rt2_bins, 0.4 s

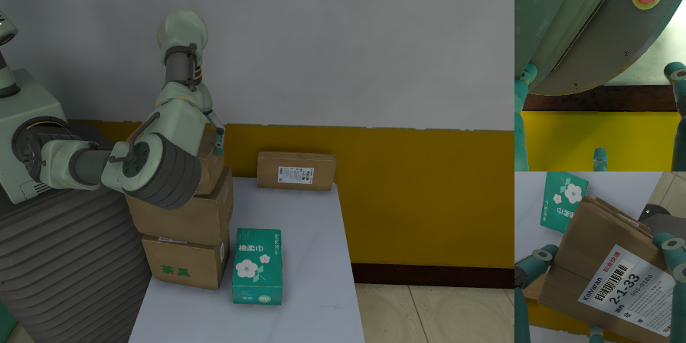R 285 -369 1171, -1 1 -100, -58 82 1, 117, tips 0 -57 149, 66 31 149, -64 30 148. L 46 232 378, 12 0 -99, -94 32 -11, 142, tips 0 82 147, 71 -41 147, -71 -41 147. Camera -48 -934 1598, 54 57 -62, 73 -68 1

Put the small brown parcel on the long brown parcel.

0 128 129 125 128 128 128 69 128 116 130 154 139 129 100 138 131 128 128 128 128 128 128 0 128 128 128 128 128 128 128 128 128
